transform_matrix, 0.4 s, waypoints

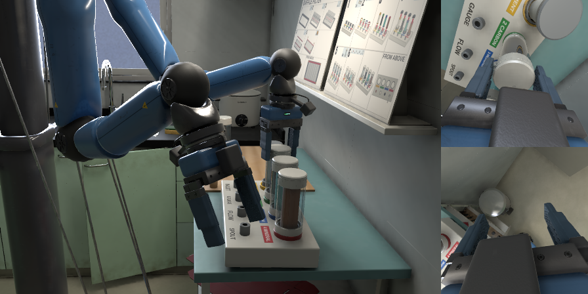R 377 -486 202, 34 -32 -88, -68 -73 0, 94. L 531 -69 183, 0 0 -100, 94 33 0, 67. Base. Camera 310 -1028 486, 7 96 -28, 100 -7 2
right matrix: 0.648 -0.680 0.344 0.377 -0.599 -0.733 -0.322 -0.486 0.471 0.003 -0.882 0.202; gripper: 0.094
left matrix: -0.332 0.943 -0.003 0.531 0.943 0.332 -0.001 -0.069 0.000 -0.003 -1.000 0.183; gripper: 0.067
base: 0.000 0.000 0.000

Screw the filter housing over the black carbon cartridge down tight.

left matrix: -0.711 0.703 -0.003 0.531 0.703 0.711 -0.002 -0.069 0.001 -0.004 -1.000 0.183; gripper: 0.050
